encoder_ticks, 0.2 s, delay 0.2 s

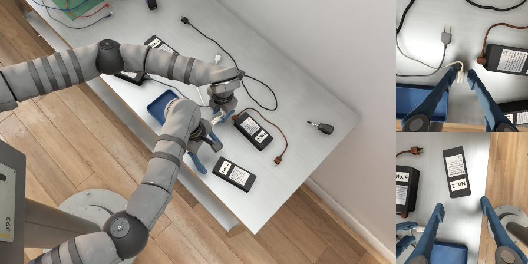R joints 90 -13 -103 53 -137 103 78, 633 94 70, 31 -24 -92, -66 -75 -2, 88. L joints 77 24 -76 52 -141 106 23, 705 253 39, 6 3 -100, 51 -86 0, 26. Camera 516 -197 1063, 9 36 -93, 98 -18 3
3067,1901,875,2647,490,3221,2930,88,2929,2327,1180,2642,445,3253,2314,26

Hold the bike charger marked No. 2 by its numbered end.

3022,1913,871,2582,486,3151,2892,88,2906,2322,1184,2636,441,3223,2330,26
